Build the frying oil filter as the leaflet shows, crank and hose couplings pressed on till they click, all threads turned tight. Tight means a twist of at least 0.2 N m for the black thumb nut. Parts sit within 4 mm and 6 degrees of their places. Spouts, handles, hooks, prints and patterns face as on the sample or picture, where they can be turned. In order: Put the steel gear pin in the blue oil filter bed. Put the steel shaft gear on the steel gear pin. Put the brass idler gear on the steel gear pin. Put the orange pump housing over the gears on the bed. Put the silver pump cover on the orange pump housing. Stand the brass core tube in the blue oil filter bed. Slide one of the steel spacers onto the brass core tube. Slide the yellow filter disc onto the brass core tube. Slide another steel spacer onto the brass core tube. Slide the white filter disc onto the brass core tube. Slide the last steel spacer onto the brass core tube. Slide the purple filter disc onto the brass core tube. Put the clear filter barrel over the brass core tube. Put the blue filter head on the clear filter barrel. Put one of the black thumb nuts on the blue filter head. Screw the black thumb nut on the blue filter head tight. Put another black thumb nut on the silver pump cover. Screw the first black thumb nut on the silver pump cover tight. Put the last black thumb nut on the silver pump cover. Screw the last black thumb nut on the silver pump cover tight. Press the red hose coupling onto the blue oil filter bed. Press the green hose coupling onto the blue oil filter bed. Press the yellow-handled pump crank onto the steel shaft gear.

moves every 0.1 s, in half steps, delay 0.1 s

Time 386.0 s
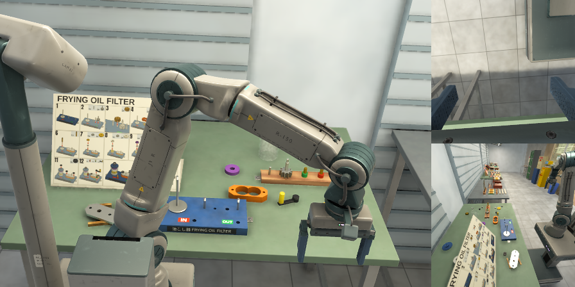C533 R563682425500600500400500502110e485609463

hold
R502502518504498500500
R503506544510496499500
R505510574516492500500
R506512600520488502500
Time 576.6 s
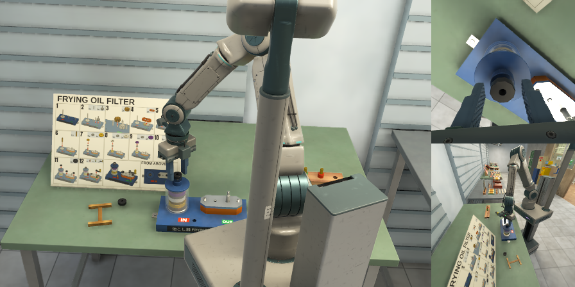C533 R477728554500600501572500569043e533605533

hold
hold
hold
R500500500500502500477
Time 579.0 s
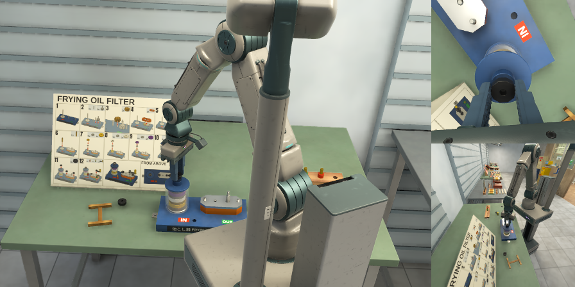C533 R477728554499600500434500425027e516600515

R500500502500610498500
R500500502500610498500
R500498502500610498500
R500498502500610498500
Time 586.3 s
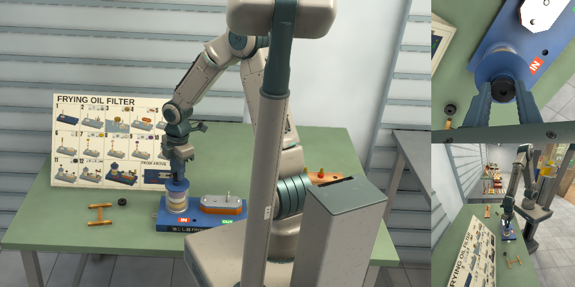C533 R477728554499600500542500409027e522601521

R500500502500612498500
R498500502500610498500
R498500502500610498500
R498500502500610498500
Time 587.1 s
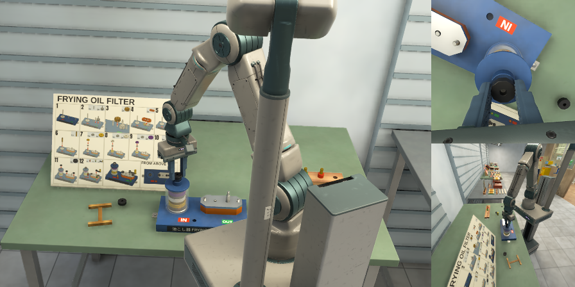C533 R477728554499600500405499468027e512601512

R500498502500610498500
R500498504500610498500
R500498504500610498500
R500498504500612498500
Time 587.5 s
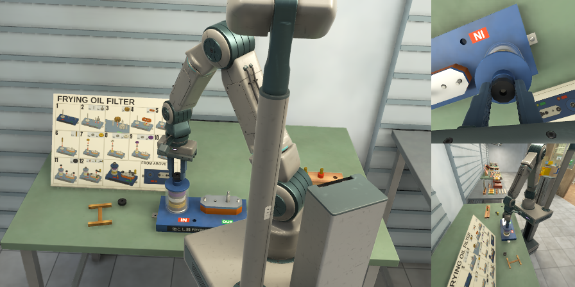C533 R477728554499600500408499539027e509601509

R500498502500612498500
R500498502500610498500
R500498502500610498500
R500498502502610498500
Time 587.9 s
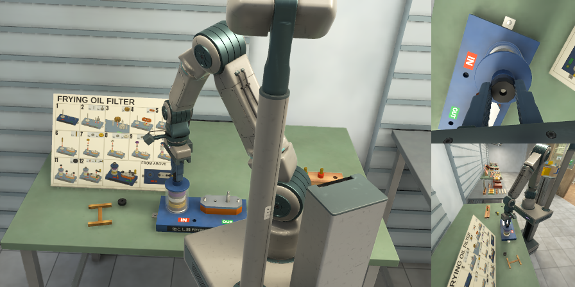C533 R477728554499600500478500598027e502603503

R500498502502610498500e464514468
R500498502500610498500
R500498502500604498500
R500496502500564498500
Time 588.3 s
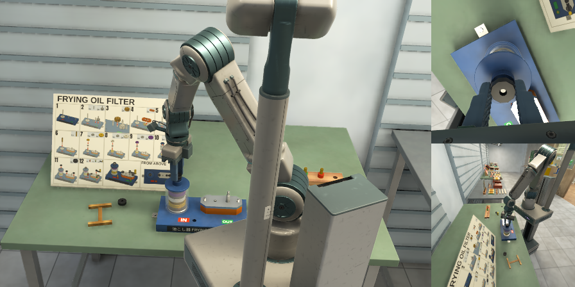C533 R477729554499600500549500587027e497605498

R500496502500522498500
hold
hold
R500496502500498500516
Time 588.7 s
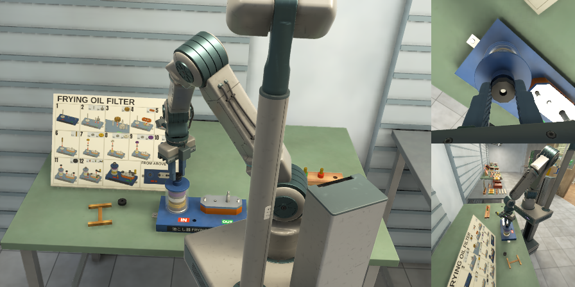C533 R477729554500600500572500569027e494606496

hold
hold
hold
R502502498500492498500
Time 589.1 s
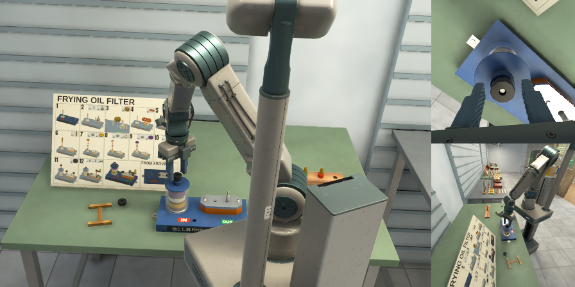C533 R477728554499600500572500570043e495606496

R502502500500454498500
R500500500498412500500
R500500500498392500500
R502500500500390500500
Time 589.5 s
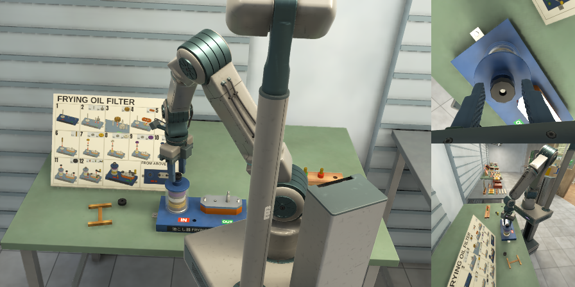C533 R477728554500600500534500594043e499604500

R500500500498390500500
R500500500498390500500
R500500500498390500500
R502500498498390500500
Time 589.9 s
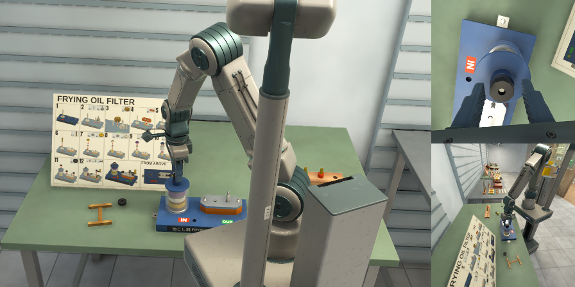C533 R477728554500600500463500593043e503603504

R500500500498390500500
R502500500500390500500
R500500500500390500500
R500500500498388500500
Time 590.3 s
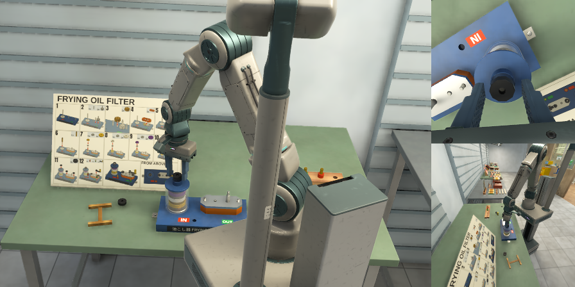C533 R477728554500600500403500525043e510601510

R500500502498390500500
R500500500498390500500
R500500498498390500500
R500500500498390500500
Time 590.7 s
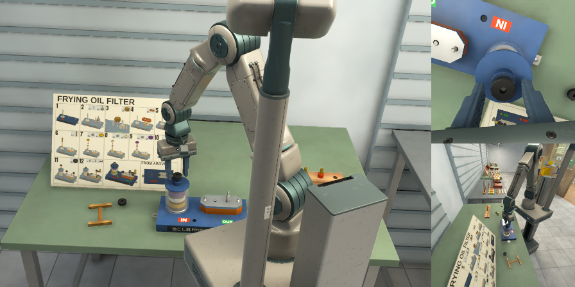C533 R477728554500600500417500444043e515601515

R502500502498390500500
R502500500498390502500
R500500498498390502500
R500500500500390500500
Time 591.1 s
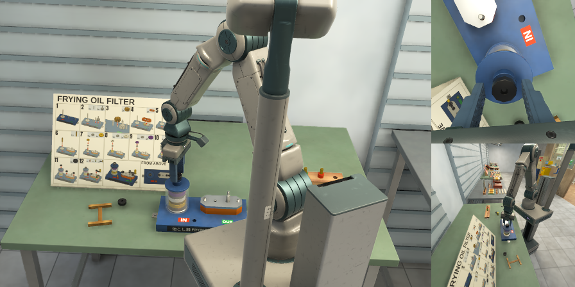C533 R477728554500600500486500401043e520601520

R500500500500390500500e514502516
R500500500498390500500
R500500500498388500500
R500500500498388502500
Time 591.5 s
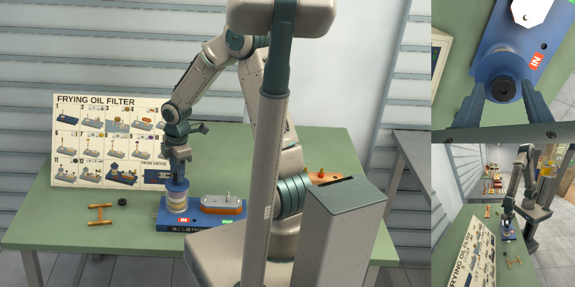C533 R477728554501600500564500423043e524602524

R500500500500390502500
R502500500500390502500
R500500500498390500500
R500500500498390500500
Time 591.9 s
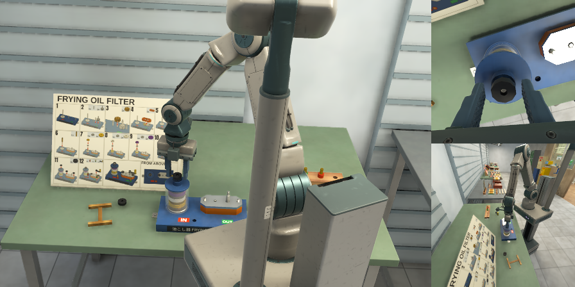C533 R477728554500600500599500486043e528603528

R500500500500390502500
R500502500500398502500
R500500500500436500500
hold
